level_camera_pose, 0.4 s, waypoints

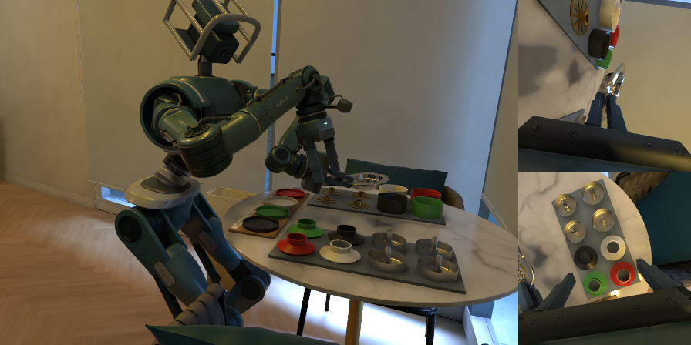R 165 214 916, 30 94 -15, -45 0 -89, 110. L 262 288 1120, 96 28 8, 28 -96 3, 10. Base. Camera 1159, 1 24 97, 100 -4 0
R541554479530594485455500411110 L565572530596528508528404503010 B500500500

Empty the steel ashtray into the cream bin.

R541553479 L571567537595527516527404505000
